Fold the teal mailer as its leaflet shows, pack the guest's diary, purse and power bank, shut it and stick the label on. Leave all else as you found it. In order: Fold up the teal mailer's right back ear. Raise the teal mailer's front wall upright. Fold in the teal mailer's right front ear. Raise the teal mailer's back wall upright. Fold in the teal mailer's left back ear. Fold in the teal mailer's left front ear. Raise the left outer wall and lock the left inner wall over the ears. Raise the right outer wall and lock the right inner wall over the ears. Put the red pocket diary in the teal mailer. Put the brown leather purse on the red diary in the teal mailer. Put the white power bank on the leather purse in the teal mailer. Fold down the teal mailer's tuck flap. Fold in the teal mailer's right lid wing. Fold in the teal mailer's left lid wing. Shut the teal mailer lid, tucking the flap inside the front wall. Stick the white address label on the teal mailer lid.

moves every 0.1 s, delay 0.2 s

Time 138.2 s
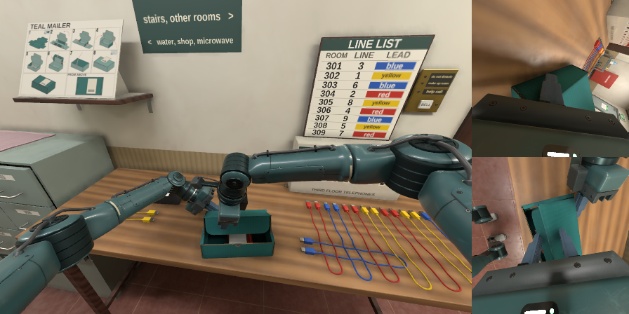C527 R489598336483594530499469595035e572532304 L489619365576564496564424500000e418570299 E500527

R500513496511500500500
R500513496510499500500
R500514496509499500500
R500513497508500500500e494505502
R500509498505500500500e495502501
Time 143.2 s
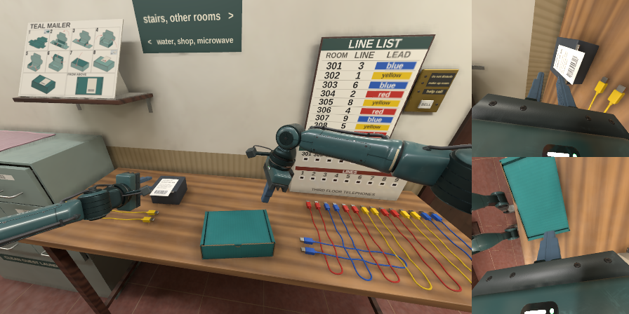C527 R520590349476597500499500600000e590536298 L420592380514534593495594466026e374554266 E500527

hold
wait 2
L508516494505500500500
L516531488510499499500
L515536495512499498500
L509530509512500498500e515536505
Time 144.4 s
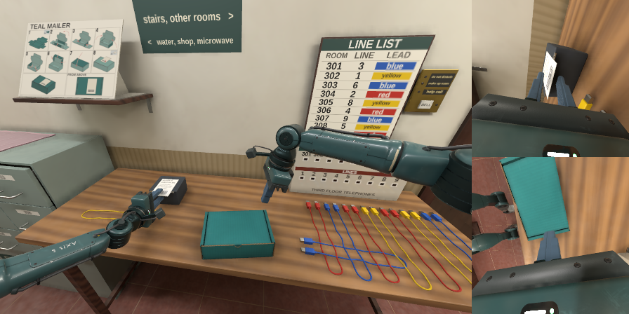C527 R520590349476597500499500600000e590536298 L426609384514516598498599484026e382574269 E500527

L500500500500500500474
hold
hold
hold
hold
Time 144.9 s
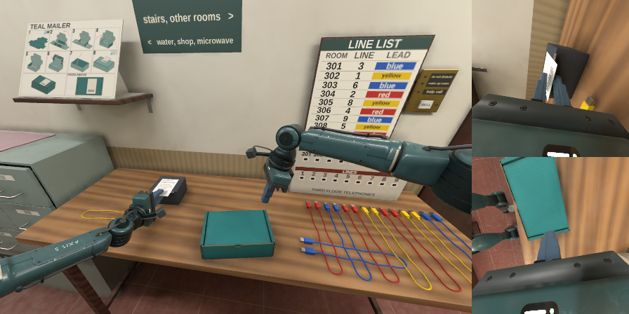C527 R520590349476597500499500600000e590536298 L426609384514516598498599484006e382574269 E500527

hold
L500503499
L500494497
L500483493
L499470482
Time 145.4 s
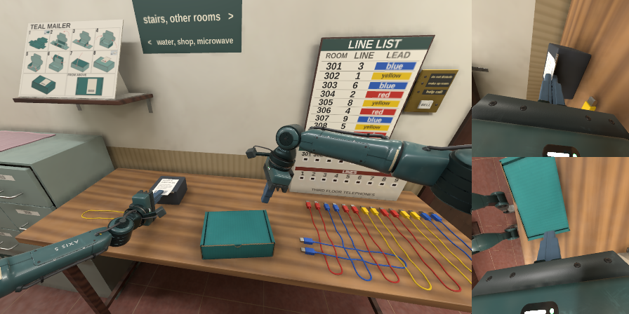C527 R520590348476597500499500600000e590536298 L426607384514516598498599485000e381573269 E500527

L501464472
L514471469500499500500
L530482471500498500500
L542492475e505502509
L547498477500499500500e511508516
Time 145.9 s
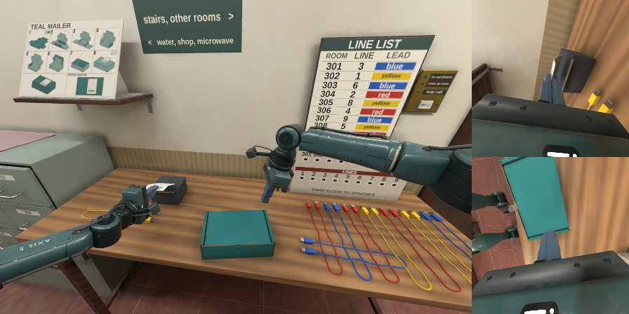C527 R520590349476597500499500600000e590536298 L432592371512516598498599485000e375565263 E500527

L547501479500498500500e516513520
L548502479500498500500
L548501480500498501500
L548501480
L548501479500498500500
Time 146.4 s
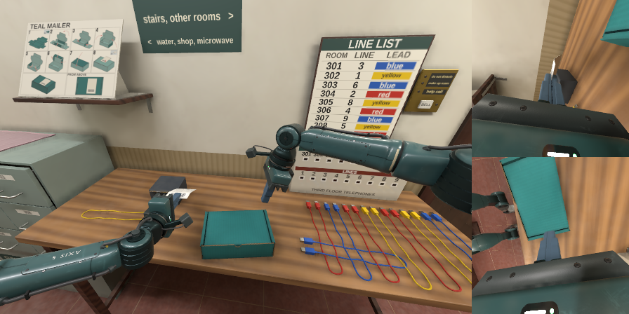C527 R520590349476597500499500600000e590536298 L458592358509516598498599484000e384572274 E500527

L548501479e537520524
L548501479500498500500e541519523
L547501480e544519520
L547502479500498500500e547520517
L547501479500498500500e550518514
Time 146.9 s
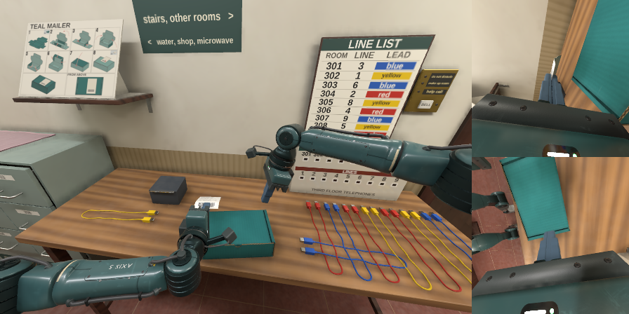C527 R520590349476597500499500600000e590536298 L484593346506516599499599484000e405583286 E500527

L548500479500498500500e552516510
L547501479e552513507
L531501486500499500500
L512500495
hold
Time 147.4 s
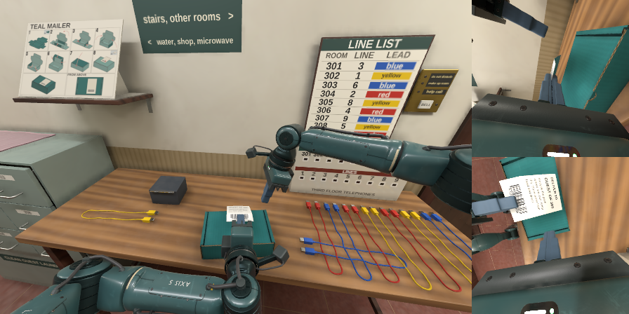C527 R520590349476597500499500600000e590536298 L507593336502516599500599484000e430591291 E500527

hold
hold
hold
hold
R487511508502498500500 L500510504
R474523515504497500500 L500519507
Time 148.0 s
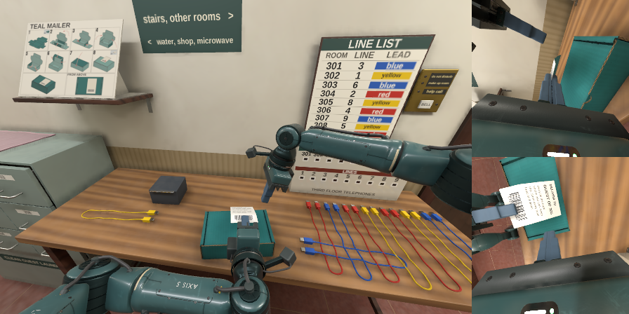C527 R520590349476597500499500600000e590536298 L507593336502516599500599484000e431591291 E500527

R467531512 L499520506500499500500
R468530505501499500500e473512510 L500515502
R477527501501499500500 L501513497
R486524500 L501513494
R493520500 L500513495
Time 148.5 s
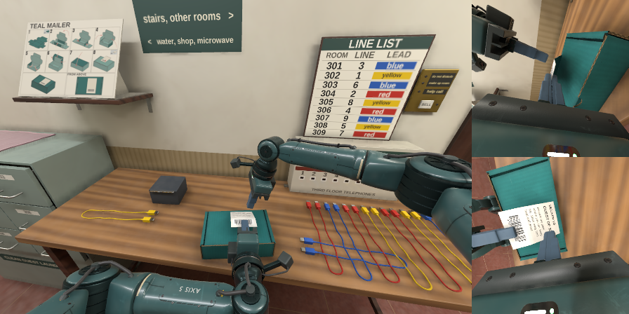C527 R506603353476597502496497600000e577542304 L507601338501516599500599484000e431594288 E500527

R498516500 L500511497
R500509500 L500507498
hold
hold
R500503500
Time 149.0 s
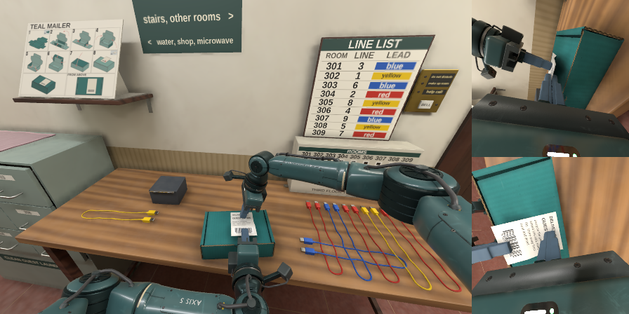C527 R503611353476597503496496600000e575546304 L507606336501516599500599484000e431596287 E500527

R500505500
hold
L500500500500500500510
L500500500500500500509
L500500500
hold
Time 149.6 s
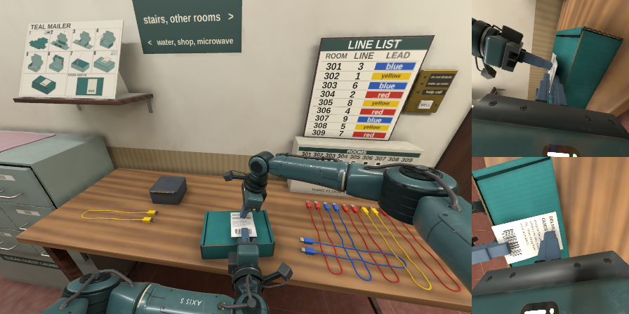C527 R503611353476597503496496600000e575546305 L507606336501516599500599484010e431596287 E500527

L500500498
L500498489
L497495479
L484489480e486498499
R500503500 L469484487500500500512e471492500
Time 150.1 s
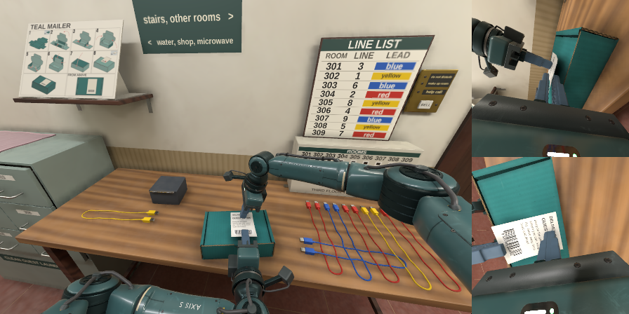C527 R503611353476597503496496600000e575546305 L507605331502516599500599484008e431597286 E500527

R500494500 L457483496498500500500e457487498
R500484497500500500530 L449486504496500500518e448482494
R500482481 L446489509495500500500e444478489
R501489466e520487494 L446492512494499500500e444475484
R502498467 L447494513493499500500e446471479
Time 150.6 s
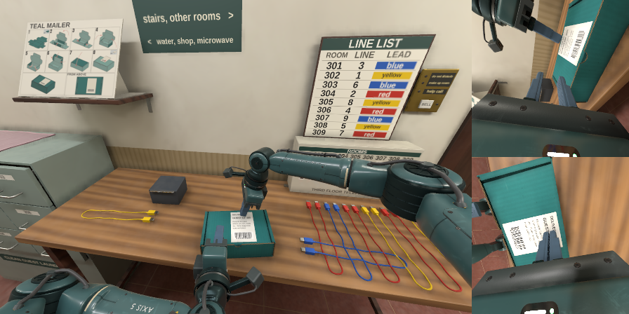C527 R503606349476597503496496600010e578543303 L484597330502521598499598479030e407589283 E500527

R501505476 L445495513493500500500e447466474
R500511487499500500500 L446495513493500500500e451464470
R500514495 L449495512493499500500e458466468
R501515499 L468497507e476478479
R501514499 L489499502
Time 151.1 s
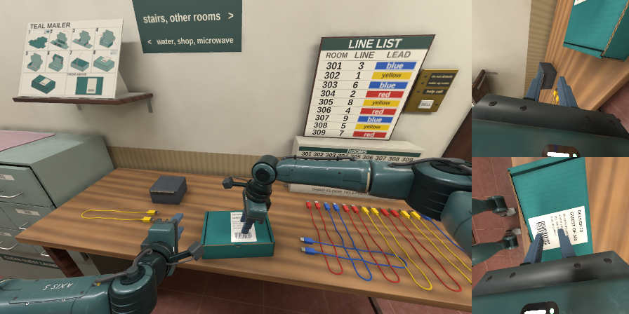C527 R504609339476597503496496600030e583542302 L455595337502533594499594467030e380571269 E500527

R500508500
R500503500
R500488500 L500501501
R503472501
R518467503502500503500
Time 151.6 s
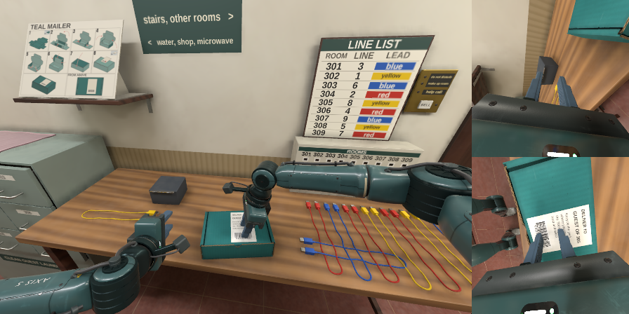C527 R504610338476597502496497600030e583543302 L452594337501534594499594466030e378569267 E500527

R535473505503499506500
R544478507503499507500e541494478
R544479508503500506500
R543479507503500506500
R544479507503499506500
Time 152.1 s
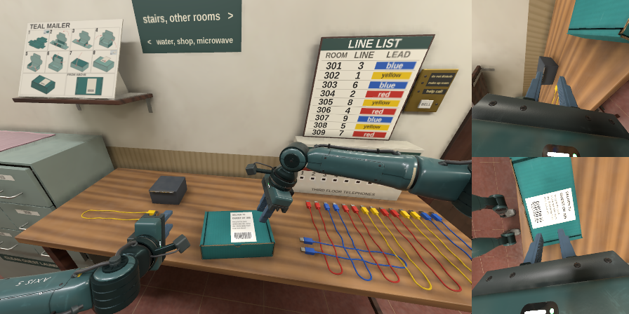C527 R521595342467594507496491600030e600538292 L452594337501534594499594466030e378569267 E500527

R545479507503499506500
R541480507502499506500
R526488504501500504500
hold
R500500500
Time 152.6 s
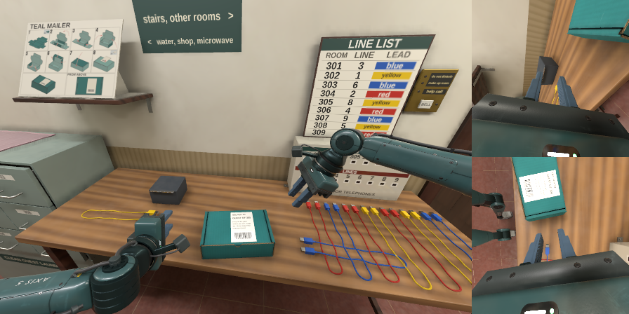C527 R542584345457590511496486599030e614540280 L452594337501534594499594466030e378569267 E500527

hold
hold
hold
hold
hold
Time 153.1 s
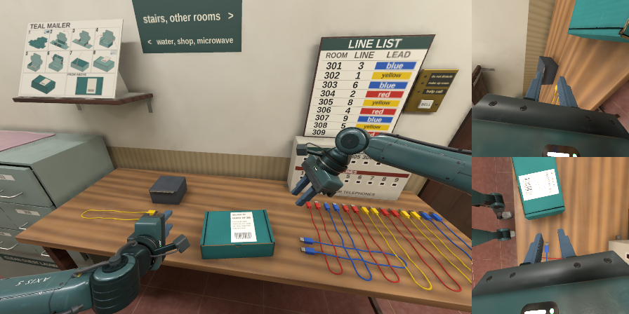C527 R543584345457590511496486599030e614540280 L452594337501534594499594466030e378569267 E500527

hold
hold
hold
hold
hold
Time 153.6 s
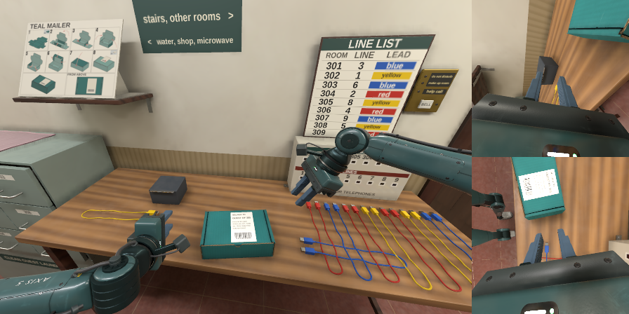C527 R542584345457590511496486599030e614540280 L452594337501534594499594466030e378569267 E500527

done
